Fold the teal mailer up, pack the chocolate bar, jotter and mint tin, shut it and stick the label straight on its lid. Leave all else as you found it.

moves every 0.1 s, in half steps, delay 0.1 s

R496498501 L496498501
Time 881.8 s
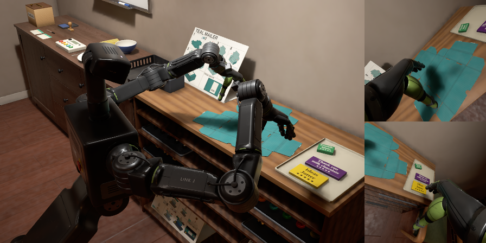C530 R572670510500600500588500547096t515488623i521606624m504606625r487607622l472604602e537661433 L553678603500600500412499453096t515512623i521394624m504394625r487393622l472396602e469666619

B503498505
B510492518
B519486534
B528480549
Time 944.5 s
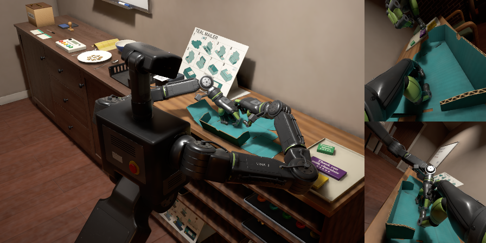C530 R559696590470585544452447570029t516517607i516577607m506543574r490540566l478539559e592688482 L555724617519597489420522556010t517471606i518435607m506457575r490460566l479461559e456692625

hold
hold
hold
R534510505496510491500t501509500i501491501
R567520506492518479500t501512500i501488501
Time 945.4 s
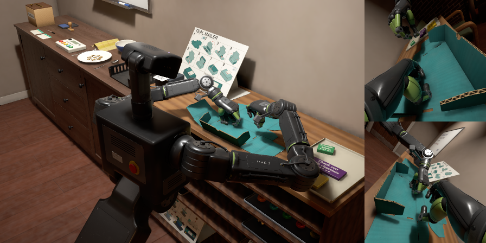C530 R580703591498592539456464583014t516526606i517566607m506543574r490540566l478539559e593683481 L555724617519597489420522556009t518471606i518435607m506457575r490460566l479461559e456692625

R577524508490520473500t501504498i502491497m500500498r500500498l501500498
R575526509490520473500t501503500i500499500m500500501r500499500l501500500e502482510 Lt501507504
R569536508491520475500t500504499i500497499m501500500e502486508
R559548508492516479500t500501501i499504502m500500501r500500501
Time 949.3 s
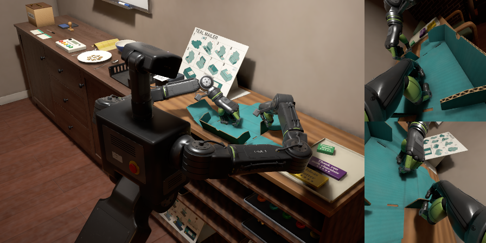C530 R587712608507597525467479592003t521536602i518565608m506543574r490540566l479539559e590682502 L555724617519597488421522557009t518470604i518435607m506457575r490460566l479461559e456692625

R467524536501496522500t500496504 Lt501503501
R474532530501496516500t499496504
R482538520502498510500t498497503
R490538512t498497502
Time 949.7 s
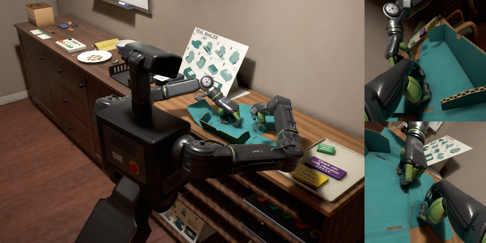C530 R579719615491596526468473591009t520530608i518565608m506543574r490540566l479539559e587688508 L555724617519597489421522557009t518470604i518435607m506457575r490460566l479461559e456692625

R497524507t498498501
R500514502t498498501
R507486496494500499500
R516456488489498496500
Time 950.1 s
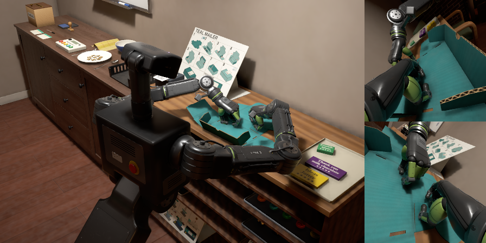C530 R579720615491596525468473591009t518531606i518565608m506543574r490540566l479539559e587687508 L555724617519597489421522557009t518470604i518435607m506457575r490460566l479461559e456692625

R519436474491494496500t499498501e512454491
R515440456493488497500t500500499
R513450444493480497500
R513460444493478497500t500501499
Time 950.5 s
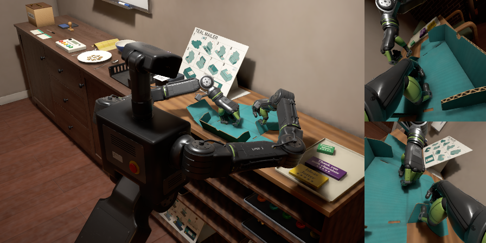C530 R583707605492598518459481589011t518529607i518565608m506543574r490540566l479539559e590680504 L555724617519598489421522557009t518470604i518435607m506457575r490460566l479461559e456692625

R507476466496486499500
hold
hold
hold
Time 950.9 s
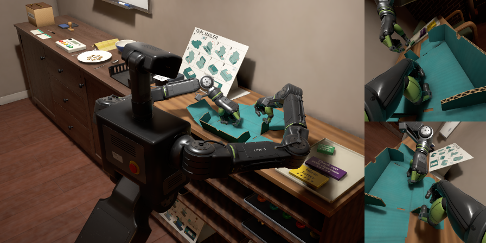C530 R583704601492598516453482587010t517529607i518565608m506543574r490540566l479539559e590678502 L555724617519597489421522557009t518470604i518435607m506457575r490460566l479461559e456692625

R502500502
hold
R502498500
hold
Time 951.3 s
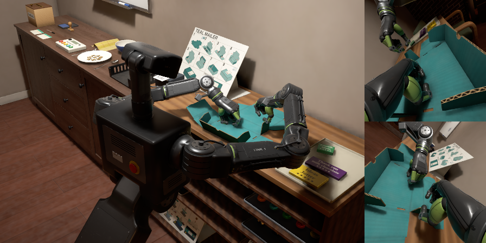C530 R584704600492598516453482587010t517529607i518565608m506543574r490540566l479539559e591678502 L555724617519598489421522557009t518470604i518435607m506457575r490460566l479461559e456692625

hold
hold
R515506464504502491500t500498500i500502500
R527512425507504482500
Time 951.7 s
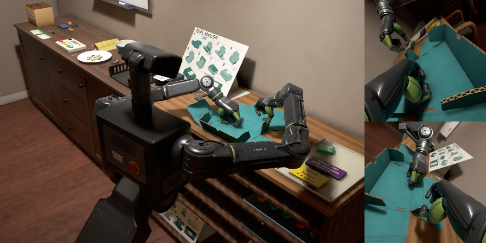C530 R585704597495598517453483587011t517529607i518565608m506543575r490540566l479539559e592679498 L555724617519597488421522557009t518470604i518435607m506457575r490460566l479461559e456692625

R530516410508506478500 Lt501503502
R529516412510506478500e508498390
R529516414508504478500
R528518417508504478500
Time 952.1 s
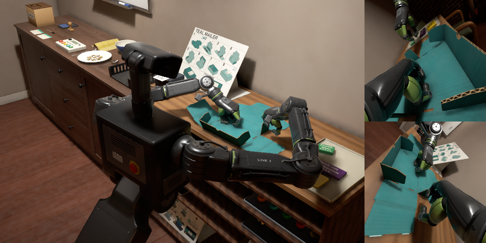C530 R592707577513596524455485588013t517527607i518567608m506543575r490540566l479539559e593679473 L555724617519598489421522557009t518470604i518435607m506457575r490460566l479461559e456692625

R524528428506504480500
R521542443505504485500
R512556469
R503562493500500498500
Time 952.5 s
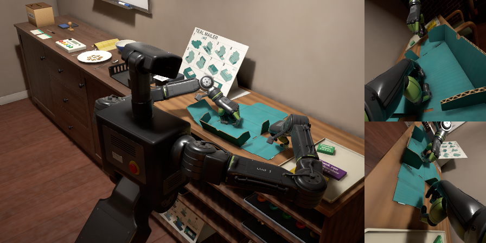C530 R597716564524593527455486588013t517527607i518567608m506543575r490540566l479539559e590681457 L555724617519598489421522557010t518471604i518435607m506457575r490460566l479461559e456692625

R499550504
R499534504
R501516504
hold
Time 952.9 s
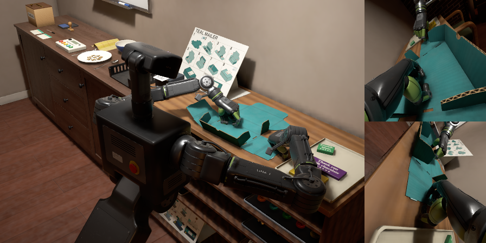C530 R596723564525593528455486588012t517528606i518567608m506543575r490540566l479539559e590683457 L555724617519597489421522557010t518471604i518435607m506457575r490460566l479461559e456692625

R501506504
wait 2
R496504509 Lt502502502
R491502514t501499501
R489500517
R489500517t501499501
